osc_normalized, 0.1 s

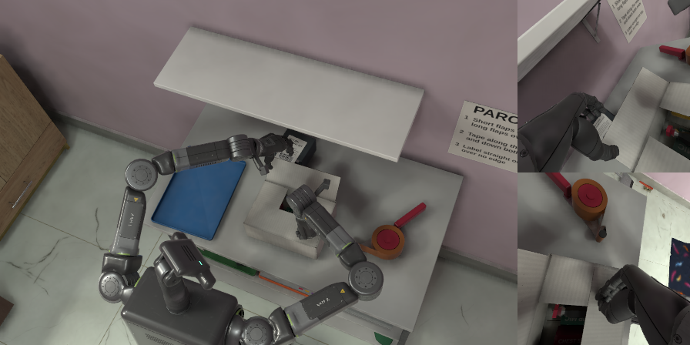R 491 -193 118, 25 49 -84, -38 -75 -55, 0, tips 13 40 121, 22 48 125, 4 48 125, -12 51 122, -28 53 110. L 645 -58 217, 10 -7 -99, -82 55 -13, 65, tips 15 -5 125, 20 -84 126, 4 -85 125, -13 -85 121, -27 -87 109. Base. Camera -232 -532 1856, 42 28 -86, 37 -92 -11

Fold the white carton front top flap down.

[0.000, -0.003, -0.001, 0.000, 0.000, 0.000, 1.00, 0.000, 0.000, 0.000, 0.000, 0.000, 0.000, 0.000, 0.000, 0.000, 0.000, 0.000, 0.000, 0.000, 0.000, 0.000, 0.011, -0.007, -0.068, 0.000, -0.002, 0.060, -0.11, -0.006, 0.083, 0.002, 0.006, -0.058, 0.006, 0.000, -0.029, 0.006, 0.000, 0.000, 0.000, 0.000, 0.000, 0.000, 0.000, 0.000, 0.000]
